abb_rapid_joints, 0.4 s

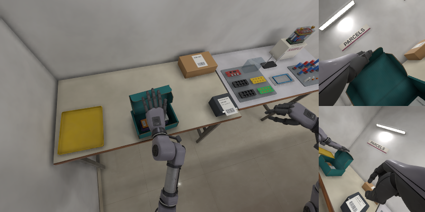R joints 24 24 116 77 -73 -29, 556 -175 1074, 32 52 -79, 41 67 61, 10, tips 15 29 125, 22 64 126, 5 44 74, -11 40 66, -27 38 59. L joints -4 -1 122 -32 -42 25, 521 334 991, 64 27 -72, -69 -23 -69, 30, tips 55 -104 74, 30 -144 95, 5 -154 102, -20 -144 97, -44 -123 85. Torso joints 438. Base. Camera 195 296 1634, 48 3 -88, 17 -98 5
T_ROB_R: MoveAbsJ [23.9,24.1,116.0,76.8,-73.2,-29.3], vmax, fine, tool0;
T_ROB_R: g_MoveTo 10.3;
T_ROB_R: Set_thumb [14.7,28.5,124.7];
T_ROB_R: Set_index [21.9,63.9,125.9];
T_ROB_R: Set_middle [5.0,43.7,74.1];
T_ROB_R: Set_ring [-11.3,40.2,65.8];
T_ROB_R: Set_little [-27.0,37.6,59.5];
T_ROB_L: MoveAbsJ [-3.7,-1.1,121.5,-31.7,-41.9,24.8], vmax, fine, tool0;
T_ROB_L: g_MoveTo 30.0;
T_ROB_L: Set_thumb [55.4,-103.9,74.2];
T_ROB_L: Set_index [30.4,-144.2,94.8];
T_ROB_L: Set_middle [5.0,-153.7,101.7];
T_ROB_L: Set_ring [-20.1,-144.3,97.2];
T_ROB_L: Set_little [-44.4,-122.6,84.8];
Set_torso [437.8];
Set_base [0.0,0.0,0.0];

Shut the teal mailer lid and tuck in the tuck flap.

T_ROB_R: g_MoveTo 10.5;
T_ROB_R: Set_thumb [15.2,28.9,125.1];
T_ROB_R: Set_index [22.2,64.5,125.5];
T_ROB_R: Set_middle [5.0,43.6,73.9];
T_ROB_R: Set_ring [-11.3,40.2,65.9];
T_ROB_R: Set_little [-27.1,37.6,59.6];
T_ROB_L: MoveAbsJ [6.5,-2.9,131.2,-22.6,-66.5,11.5], vmax, fine, tool0;
T_ROB_L: Set_index [30.4,-143.2,96.8];
T_ROB_L: Set_ring [-20.1,-144.1,97.4];
T_ROB_L: Set_little [-44.6,-122.6,84.8];
Set_base [-0.2,0.1,0.0];
